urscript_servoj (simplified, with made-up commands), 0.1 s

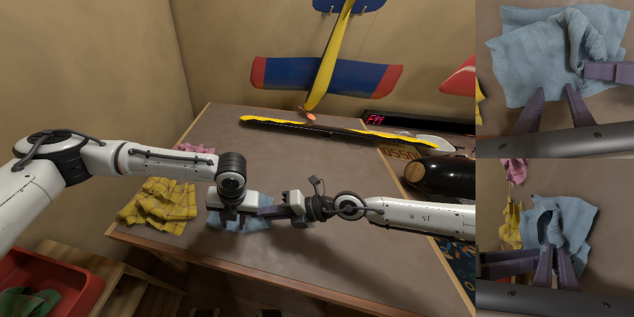R joints 66 60 -103 117 -75 17 41, 387 -58 804, 18 80 -57, -13 -56 -82, 8. L joints 81 16 -99 106 79 -82 84, 361 15 796, 0 0 -100, -12 -99 0, 40. Torso joints 329. Base. Head 0 45. Camera 151 0 1300, 71 0 -71, 0 -100 0
right: servoj([1.1590, 1.0486, -1.7962, 2.0366, -1.3102, 0.2928, 0.7180])
right: rq_move(239)
left: servoj([1.4148, 0.2879, -1.7279, 1.8540, 1.3719, -1.4251, 1.4713])
left: rq_move(175)
set_torso([0.329])
set_base([0.000, 0.000, 0.0000])
set_head([0.0024, 0.7857])

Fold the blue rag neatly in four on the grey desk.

right: servoj([1.1357, 1.0376, -1.7443, 1.9887, -1.2328, 0.3336, 0.6422])
right: rq_move(238)
left: servoj([1.4122, 0.2882, -1.7300, 1.8529, 1.3699, -1.4224, 1.4708])
set_base([0.000, 0.000, 0.0004])
set_head([0.0048, 0.7855])
